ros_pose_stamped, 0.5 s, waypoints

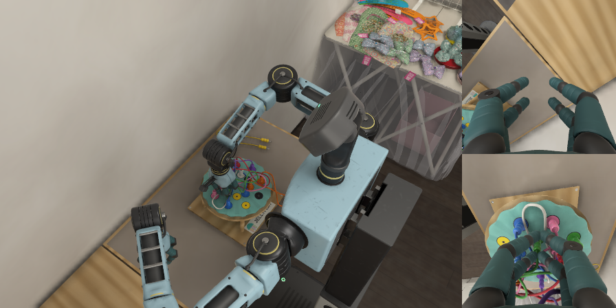R 377 7 163, -2 -12 -99, 99 -12 0, 0, tips 19 -4 132, 19 7 133, -19 5 131, -19 -9 131. L 363 338 230, 0 0 -100, 68 73 0, 30, tips 18 23 131, 19 -23 131, -19 -23 131, -19 23 131. Base. Camera -99 628 1360, 36 -50 -79, -81 -59 0
right_pose: {position: {x: 0.3768, y: 0.0071, z: 0.1629}, orientation: {x: 0.748, y: 0.661, z: -0.048, w: 0.040}}
right_gripper: {position: 0.0000}
right_thumb: {thumb_x: 0.0188, thumb_y: -0.0037, thumb_z: 0.1317}
right_index: {index_x: 0.0186, index_y: 0.0072, index_z: 0.1333}
right_middle: {middle_x: -0.0186, middle_y: 0.0050, middle_z: 0.1314}
right_ring: {ring_x: -0.0186, ring_y: -0.0094, ring_z: 0.1313}
left_pose: {position: {x: 0.3627, y: 0.3376, z: 0.2300}, orientation: {x: -0.366, y: -0.931, z: 0.000, w: 0.000}}
left_gripper: {position: 0.0296}
left_thumb: {thumb_x: 0.0183, thumb_y: 0.0228, thumb_z: 0.1310}
left_index: {index_x: 0.0186, index_y: -0.0229, index_z: 0.1309}
left_middle: {middle_x: -0.0186, middle_y: -0.0233, middle_z: 0.1308}
left_ring: {ring_x: -0.0186, ring_y: 0.0232, ring_z: 0.1314}
base: {forward: 0.0000, left: 0.0000, turn_left: 0.000}

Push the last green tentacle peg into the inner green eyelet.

right_pose: {position: {x: 0.3763, y: 0.0129, z: 0.1620}, orientation: {x: 0.747, y: 0.661, z: -0.047, w: 0.042}}
right_gripper: {position: 0.0004}
right_thumb: {thumb_x: 0.0188, thumb_y: 0.0219, thumb_z: 0.1147}
right_index: {index_x: 0.0186, index_y: -0.0318, index_z: 0.1028}
right_middle: {middle_x: -0.0186, middle_y: -0.0301, middle_z: 0.1044}
right_ring: {ring_x: -0.0186, ring_y: 0.0262, ring_z: 0.1063}
left_pose: {position: {x: 0.3629, y: 0.3376, z: 0.2299}, orientation: {x: -0.366, y: -0.931, z: 0.000, w: 0.000}}
left_thumb: {thumb_x: 0.0183, thumb_y: 0.0229, thumb_z: 0.1310}
left_index: {index_x: 0.0186, index_y: -0.0231, index_z: 0.1309}
left_middle: {middle_x: -0.0186, middle_y: -0.0234, middle_z: 0.1307}
left_ring: {ring_x: -0.0186, ring_y: 0.0233, ring_z: 0.1313}
base: {forward: 0.0002, left: -0.0002, turn_left: 0.000}
